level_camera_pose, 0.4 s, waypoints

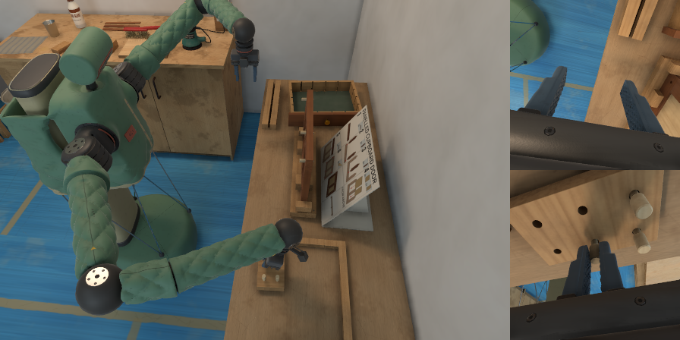R 4 1041 507, -31 95 4, -12 0 -99, 12. L -62 794 1230, 0 100 0, 99 0 -11, 64. Base. Camera 1096, -2 75 66, 100 3 0
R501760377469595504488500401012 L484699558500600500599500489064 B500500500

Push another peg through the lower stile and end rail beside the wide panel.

R501749377469595504488500401000 L484698558
